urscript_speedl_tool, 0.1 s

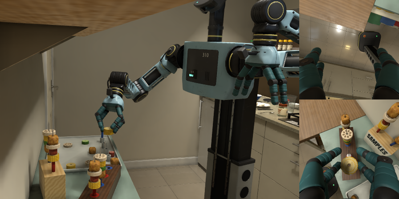R -146 316 1096, -11 77 -63, -98 0 17, 29, tips 19 -23 131, 19 23 131, -19 25 132, -19 -24 132. L 304 121 799, 0 100 0, -50 0 86, 112, tips 19 66 131, 19 -66 131, -19 -66 131, -19 66 131. Base. Camera 548, 1 18 98, 100 -4 0

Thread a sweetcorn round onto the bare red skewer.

speedl(in_tool([0.062, -0.004, 0.054, 0.00, 0.00, 0.00]), a=5) # right
rq_move(187) # right
set_thumb([0.000, 0.000, 0.000]) # right
set_index([0.000, 0.000, 0.000]) # right
set_middle([0.000, -0.009, -0.009]) # right
set_ring([0.000, 0.000, 0.000]) # right
speedl(in_tool([0.000, 0.000, 0.000, 0.00, 0.00, 0.00]), a=5) # left
rq_move(0) # left
set_thumb([0.000, 0.000, 0.000]) # left
set_index([0.000, 0.000, 0.000]) # left
set_middle([0.000, 0.000, 0.000]) # left
set_ring([0.000, 0.000, 0.000]) # left
set_base([0.000, 0.000, 0.00])
